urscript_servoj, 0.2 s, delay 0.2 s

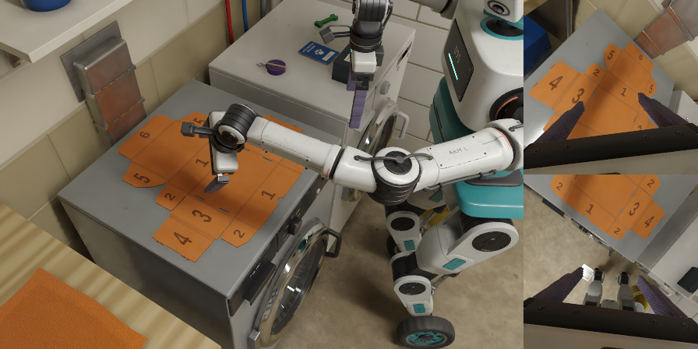R joints 104 5 -78 91 -75 103 -90, 370 44 229, 0 0 -100, 0 -100 0, 128. L joints 90 28 -82 49 -82 67 -145, 717 185 148, 38 -37 -85, 18 -87 46, 128. Torso joints 361. Base. Camera 513 921 962, 6 -65 -75, -100 -8 -1
servoj([1.8191, 0.0837, -1.3528, 1.5961, -1.3109, 1.7954, -1.5714]) # right
rq_move(0) # right
servoj([1.5676, 0.4852, -1.4252, 0.8525, -1.4336, 1.1673, -2.5360]) # left
rq_move(0) # left
set_torso([0.361])
set_base([0.000, 0.000, 0.0000])

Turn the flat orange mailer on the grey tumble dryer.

servoj([1.8172, 0.0838, -1.3541, 1.5982, -1.3129, 1.7931, -1.5702]) # right
servoj([1.5984, 0.4265, -1.4273, 0.7668, -1.5785, 1.3405, -2.6910]) # left
set_torso([0.362])
set_base([0.000, 0.000, -0.0001])
